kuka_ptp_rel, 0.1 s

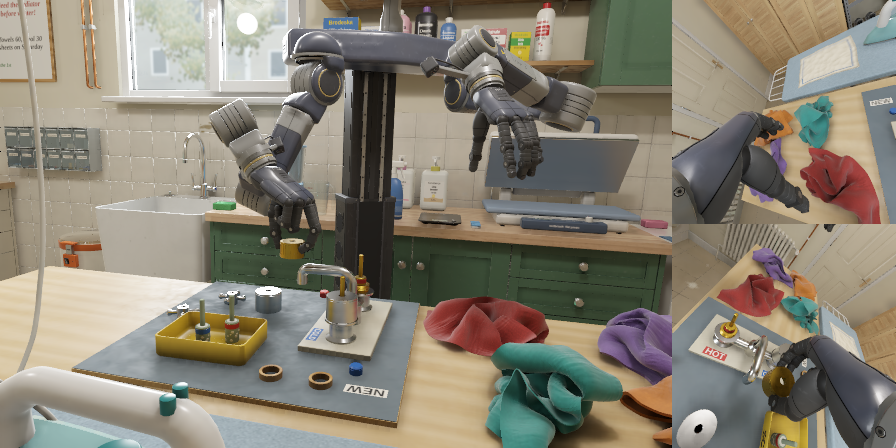R joints 69 33 -43 94 59 -99 -57, 436 -337 166, 0 0 -100, 66 75 0, 37, tips 15 20 124, 24 72 125, 6 71 125, -10 41 58, -22 40 53. L joints 10 82 -73 86 45 -93 68, 546 -17 309, 0 0 -100, -100 0 0, 96, tips 15 12 123, 21 -106 124, 4 -106 125, -13 -107 122, -28 -104 102. Torso joints 720. Base. Camera 1223 -492 352, -94 28 -18, 28 96 3

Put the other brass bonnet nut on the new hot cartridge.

R: PTP_REL {A1 -1.59, A2 1.44, A3 0.62, A4 2.43, A5 1.64, A6 -2.03, A7 3.26}
R: GRIP(21.8)
R: SET_ring({ring_x 0.1, ring_y 0.5, ring_z -1.4})
